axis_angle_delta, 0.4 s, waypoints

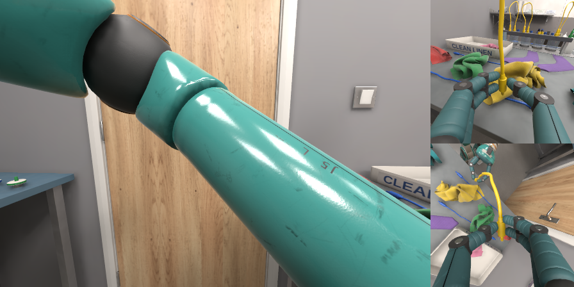R 501 -370 413, 10 40 -91, 48 78 40, 7, tips 0 -15 144, 12 8 146, -12 11 145. L 374 -286 87, 48 -85 -20, -87 -50 3, 11, tips 0 16 146, 12 -12 147, -12 -13 147. Base. Camera 198 22 240, 96 24 -14, 24 -97 0

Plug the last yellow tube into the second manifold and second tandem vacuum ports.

right position: 0.0 0.0 0.0; gripper: 0.0; thumb: 0.0 1.7 -0.7; index: 0.0 -1.5 -0.8; middle: 0.0 -1.0 -0.5
left position: 0.0 0.0 0.0; rotation: -0.90 -0.42 0.13 0.1; gripper: 0.0; thumb: 0.0 -3.0 -1.7; index: 0.0 2.2 -1.1; middle: 0.0 2.4 -1.2
base: 0.0 0.0 0.0
